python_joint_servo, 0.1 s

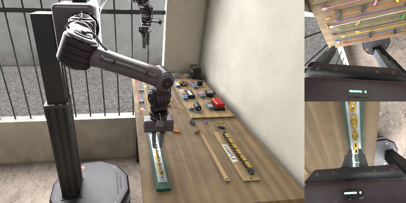R joints 87 92 -111 107 -67 -7 19, 336 -459 52, 0 0 -100, -100 8 0, 17. L joints 148 55 -139 117 -79 28 -59, 418 290 289, 0 0 -100, -36 -93 0, 110. Torso joints 808. Base. Camera 158 -1169 596, 19 88 -44, 98 -20 2
right.servo_j([1.515, 1.603, -1.936, 1.875, -1.163, -0.120, 0.326])
right.gripper.move(0.017)
left.servo_j([2.586, 0.953, -2.426, 2.049, -1.370, 0.482, -1.037])
left.gripper.move(0.110)
torso.move(0.808)
base.move(0.000, 0.000, 0.000)

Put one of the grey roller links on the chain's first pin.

right.servo_j([1.534, 1.487, -1.888, 1.863, -1.229, -0.101, 0.385])
right.gripper.move(0.026)
left.servo_j([2.582, 0.949, -2.427, 2.044, -1.368, 0.482, -1.039])
